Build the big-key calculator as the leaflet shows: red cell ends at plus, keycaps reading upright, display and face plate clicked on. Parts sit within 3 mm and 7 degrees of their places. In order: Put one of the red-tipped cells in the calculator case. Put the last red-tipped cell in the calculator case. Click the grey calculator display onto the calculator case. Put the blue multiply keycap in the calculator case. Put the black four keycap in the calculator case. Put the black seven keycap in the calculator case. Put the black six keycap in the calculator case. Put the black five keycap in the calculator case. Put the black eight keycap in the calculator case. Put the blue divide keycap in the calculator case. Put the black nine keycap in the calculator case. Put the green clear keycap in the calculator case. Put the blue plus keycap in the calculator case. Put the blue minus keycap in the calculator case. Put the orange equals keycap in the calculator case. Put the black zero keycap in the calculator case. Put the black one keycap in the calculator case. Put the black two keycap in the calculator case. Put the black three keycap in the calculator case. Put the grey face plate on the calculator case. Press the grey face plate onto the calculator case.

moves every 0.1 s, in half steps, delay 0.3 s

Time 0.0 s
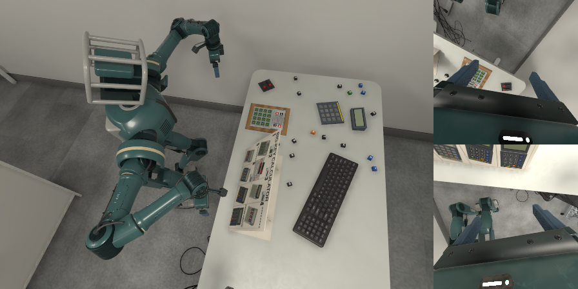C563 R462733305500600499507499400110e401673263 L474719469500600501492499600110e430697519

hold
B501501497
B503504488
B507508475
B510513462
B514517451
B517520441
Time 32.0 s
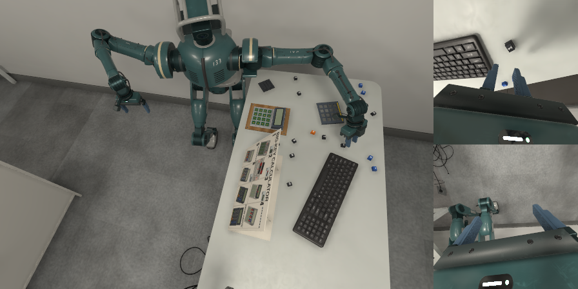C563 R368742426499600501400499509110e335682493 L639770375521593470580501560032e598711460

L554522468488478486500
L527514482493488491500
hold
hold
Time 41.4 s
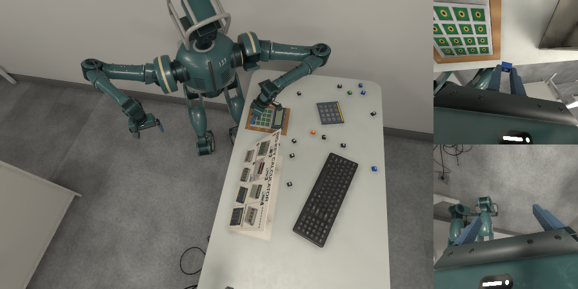C563 R390742390499600501403499475110e337682443 L517764414467593487462474411019e596710465

B498498563
B498498562
B499498554
B499499539
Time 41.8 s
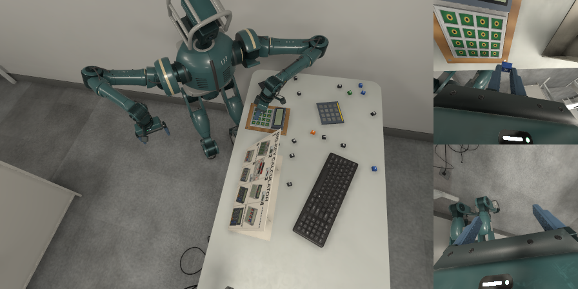C563 R403742382499600500408499462110e343682426 L525764423469593483475474407019e596710485

B499499521
hold
hold
hold
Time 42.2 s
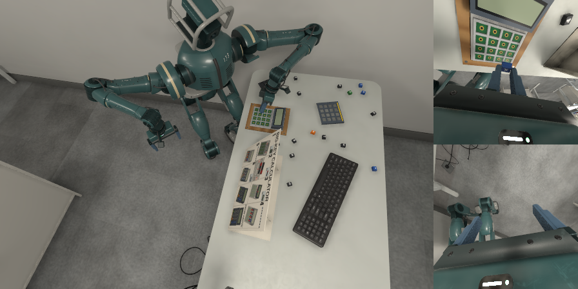C563 R415742376499600500413499451110e350682413 L531764432471593479487474404019e593710502

hold
L502500486512506502500
L502502472523510506500
L503520456533514507500
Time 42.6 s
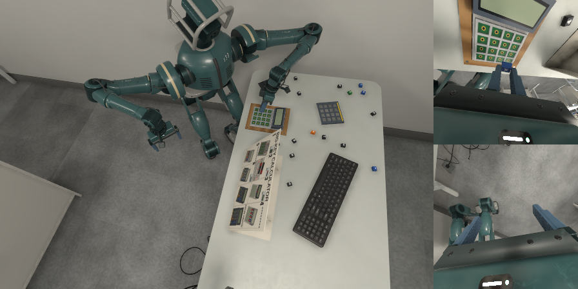C563 R414742376499600500413499451110e350682413 L531764432471593479486474404019e593710501

L503538454533516507500
L503546466526514504500
L502542484514506502500
L501526496506502501500
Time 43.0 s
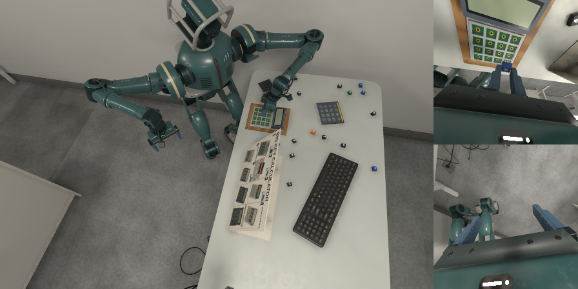C563 R414742376499600500413499451110e350682413 L531767424466594502478494403019e592711484

hold
L500502500
hold
L500502500
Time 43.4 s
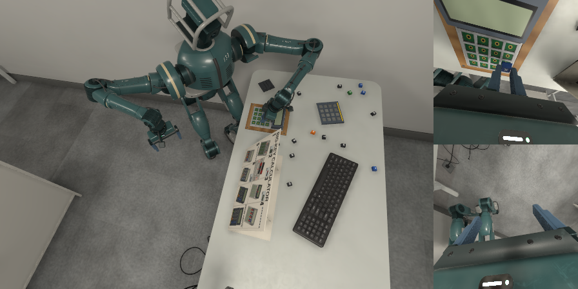C563 R414742376499600500413499451110e350682413 L531773422465593510475501403019e591714479

L500514500
L500528500
L500532500
L500528500
L500520500
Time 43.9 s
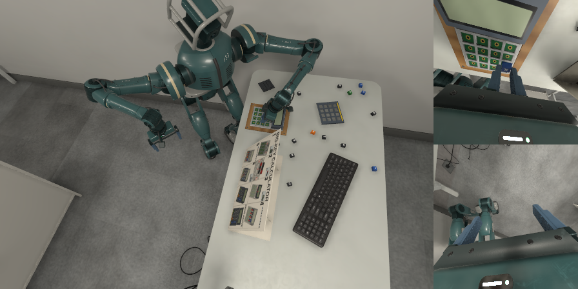C563 R414742376499600500413499451110e350682413 L531775422465593510475501403019e591715479

L500512500498500500515
L500504498498500500506
Le500492498
hold
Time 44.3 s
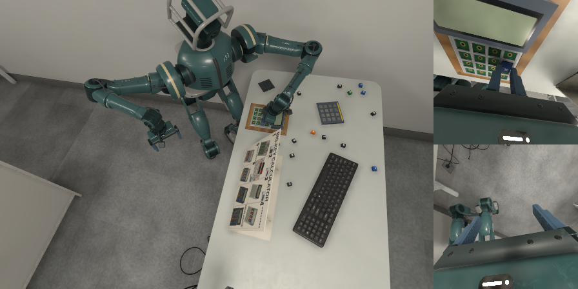C563 R414742376499600500413499451110e350682413 L531780422465593510475500403020e591717479

L500498500
L500484500
L503468496500498498503
L517458470501486494500
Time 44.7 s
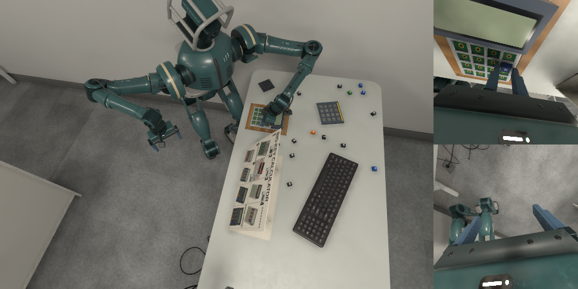C563 R414742376499600500413499451110e350683413 L531781422465593509475500403025e591716479

L532460440500474490500
L546472410498464488500
L555488397498460486500e484482449
L557500398501460484500e479486442
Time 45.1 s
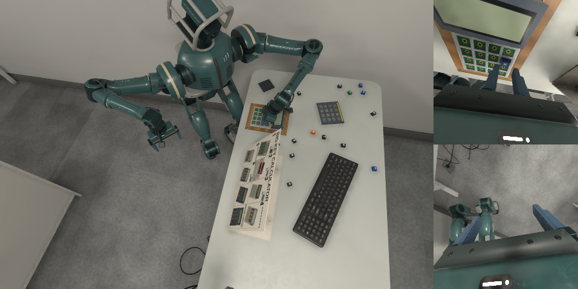C563 R414742376499600500413499451110e350683413 L534774418467594507481500402028e590713476

L551510409500464486500e477490442
L537520435500472488500e480502458
L525524459499480492500e486508472
L511520481501490496500
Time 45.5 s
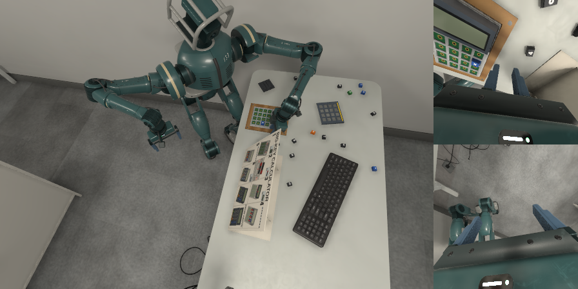C563 R414742376499600500413499451110e350682413 L544772398476597499509501400028e586710465

hold
hold
hold
hold
